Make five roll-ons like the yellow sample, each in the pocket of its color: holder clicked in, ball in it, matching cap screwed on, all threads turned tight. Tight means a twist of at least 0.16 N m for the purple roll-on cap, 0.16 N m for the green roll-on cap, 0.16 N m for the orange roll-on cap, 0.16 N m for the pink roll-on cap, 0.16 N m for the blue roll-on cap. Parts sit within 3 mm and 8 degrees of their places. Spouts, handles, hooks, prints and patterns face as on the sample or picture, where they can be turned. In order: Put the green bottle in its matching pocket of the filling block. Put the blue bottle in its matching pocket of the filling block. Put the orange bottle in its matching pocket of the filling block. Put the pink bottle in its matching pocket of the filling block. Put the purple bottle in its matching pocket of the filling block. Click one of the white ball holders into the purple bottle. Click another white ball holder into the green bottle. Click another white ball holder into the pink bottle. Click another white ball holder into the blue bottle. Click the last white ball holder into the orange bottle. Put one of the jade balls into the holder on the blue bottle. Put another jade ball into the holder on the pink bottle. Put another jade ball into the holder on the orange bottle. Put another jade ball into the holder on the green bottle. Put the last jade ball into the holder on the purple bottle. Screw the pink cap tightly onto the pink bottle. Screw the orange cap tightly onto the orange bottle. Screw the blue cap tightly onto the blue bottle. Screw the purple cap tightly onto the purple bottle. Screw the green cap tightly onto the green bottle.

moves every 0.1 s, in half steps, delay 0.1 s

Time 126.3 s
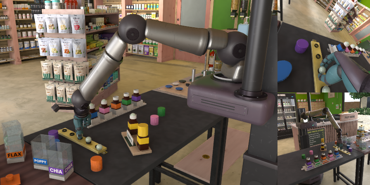C518 R435640523500600500476500597022t516528624i524564625m506566625r490540566l479539559e497520477

Rr500500497l501500497
Rr500500497
R505494504l500501498
R510476519500496500500r500501498
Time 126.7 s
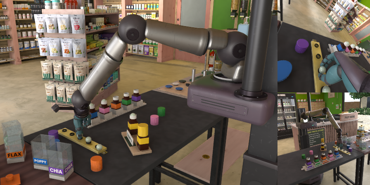C518 R435640523500600500476500597021t515529624i524564625m506565624r490540562l479539556e497520477

R518454541500490500500
R531438569500484500500e515436541
R544434595500480500500
R550434613500480500500
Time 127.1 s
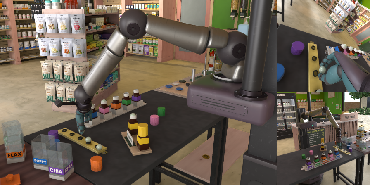C518 R437634528500600500472500596021t515529624i524564625m506565624r490541560l479540554e499514480

R555436620499480502500
R555436622500480500500
R555438622500478500500
R556440624500478500500
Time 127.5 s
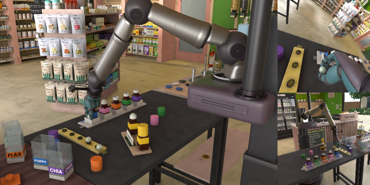C518 R444624547500600500461500592021t515529624i524564625m506565624r490541560l479540554e503503490

R555444625500478500500
R557450626500480500500
R557456629502480501500
R557466632500480503500
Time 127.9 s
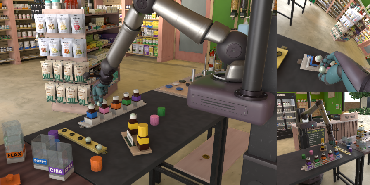C518 R452616567501600500450501587021t515529624i524564625m506565624r490541560l479540554e510495507

R559480633500478503500e602498656
R559494636499478502500e616520665
R559508633500478500500e625542659
R553516616502480501500t502505499i499497500m500498500r500501499e619556639
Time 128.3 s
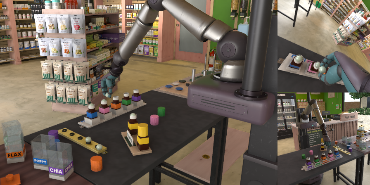C518 R460612585500600500441500581021t515529624i524564625m506565624r490541560l479540554e525494530

R543522592502480501500l500500499e605562612
R529526560
R514528530i499496499
R505522509
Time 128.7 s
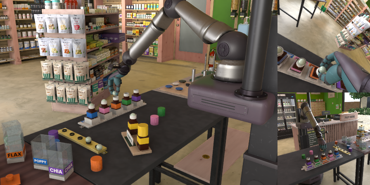C518 R468616604501600500432500573020t516529624i524564626m506564625r490542559l478540554e541502549

hold
hold
hold
hold
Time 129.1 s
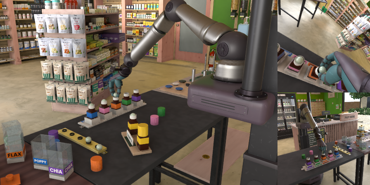C518 R468618606500600500431500572020t516529624i524564626m506564625r490542559l478540554e542505551

Rt499505499
R503500497
hold
R501500496t501504499i500497499
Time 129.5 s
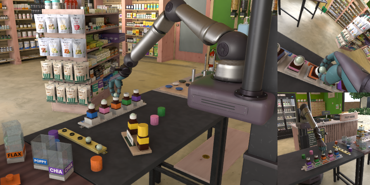C518 R468619606500600500431500572020t515529624i524564626m506564625r490542559l478540554e542505551

Rr500500501l500500501
hold
hold
R504496498t500503500i499498500
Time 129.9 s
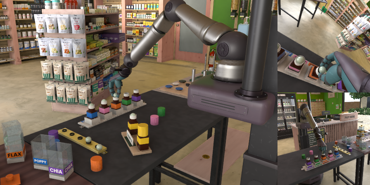C518 R468619605500600500431500572020t516529624i524564625m506564625r490542560l478540554e541505550

R504492498t500501500i500499500m500499500
R501478498t500499500i500501500m500501500
R501466498t500497500i500503500m500503500
R500470497
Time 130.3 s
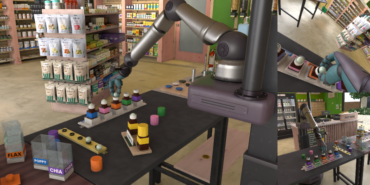C518 R468617605500600500431500573022t515527625i524564626m506565625r490542560l478540555e542504550

R501480498
Rt500500499i500502500r500500502l500500502
R501496498t500501500l501499503
Rr500500503l501499504
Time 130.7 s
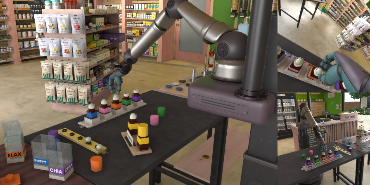C518 R468614605500600500431500572027t515526624i524567626m506567625r490542561l478540556e543502550

hold
Rt500505500i500494499m500496500r500499504l500500502
R501500498t500505500
R501502498t500505500i500494500m500496500r500499502
R501504498t500504500i500496500m500496500
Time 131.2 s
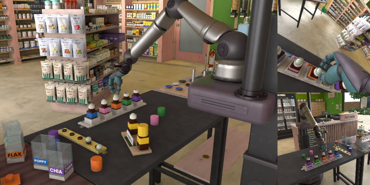C518 R468614605500600500431500573020t515530624i524564625m506564625r490541566l479539559e543502550

R501504498t499504500i500496500m500496500
R501504498t499505500i500495500m500496500
R501508498t500505500i500495500m500496500
R501522498t500505500i500495500m500496500
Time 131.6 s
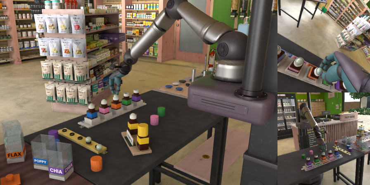C518 R468615605500600500431500573010t515534625i524559625m506560625r490540566l479539559e543503550

R501538498500498500500t500505500i500495500m500496500
R501546498t500505500i500495500m500501500
R505554497t501508498i499497499m500499500
R505550497t501508497m500497499r500500499l500500499
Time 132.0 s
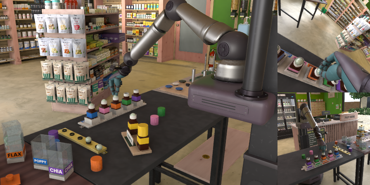C518 R468616606500600501431499572003t515537625i524554626m506556625r490540566l479539559e541505551

Rr500500498
Rl500500498
Rr500500498
hold
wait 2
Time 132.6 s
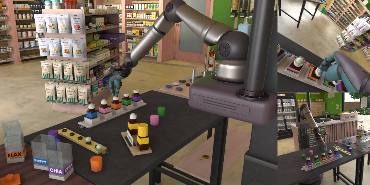C518 R468618606499600501431498572003t514538624i524552625m506558624r490540563l478539557e541506551

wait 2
R507520495
R506498492t501503499i500503500m500501500
R502474481498502499500t501493500i500512501m500508501r500500502l501500501
R498452462t500484500i501514500m500513500l501500502
R484446428500504500500t500482500i500516500m500512500e466430441
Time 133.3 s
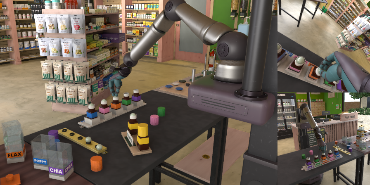C518 R468617604500600500431500572010t515536624i524559625m506562625r490540564l479539558e541504550

R478456397t500488500r500500501e435428408
R472480376500504500500l500500501
R470496369500504500500
R470508369500506500500
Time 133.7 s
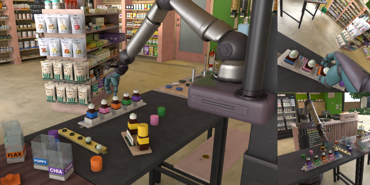C518 R464611589500600500432500573036t515521624i524572625m506572625r490540566l479539559e532493537

R470514369500506500500
R471518371500506500500
R470522369500506500500
R471526371
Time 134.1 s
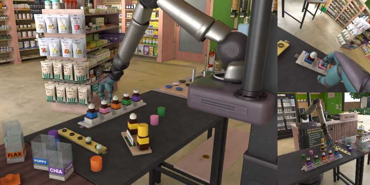C518 R459614568500600500435500576037t515521624i524572625m506572625r490540566l479539560e515491511

R471528371500504500500
R471532371500504500500
R470534372500506500500
R470538372500506500500
